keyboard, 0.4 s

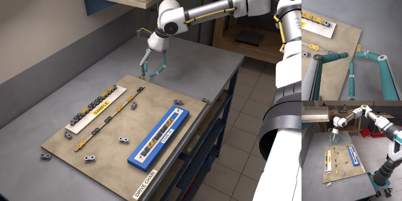R -35 631 920, -32 94 11, 66 14 74, 24, tips 0 -18 199, 16 9 200, -16 9 200. Base. Camera 694, -2 65 76, 100 3 0

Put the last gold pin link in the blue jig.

> a5 f14 w16 k2 e5 j2
